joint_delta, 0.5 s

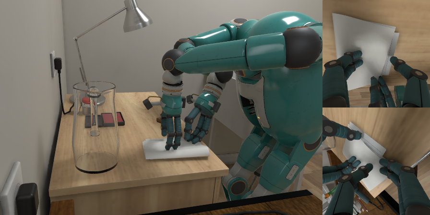R joints 97 8 -81 87 42 -75 -102, 460 214 24, 51 28 -81, -71 -39 -58, 14, tips 0 -16 146, 12 15 146, -12 15 146. L joints 92 63 -79 91 -87 74 -43, 535 219 26, 0 -8 -100, -1 -100 8, 63, tips 0 41 145, 12 -40 147, -12 -39 147. Torso joints 442. Camera 779 946 372, -27 -91 -31, -96 27 5

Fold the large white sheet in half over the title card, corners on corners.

R499499499498499501500501t500500499i500501500m500500500 L501510509496516505479477t500488500i500512500m500512500
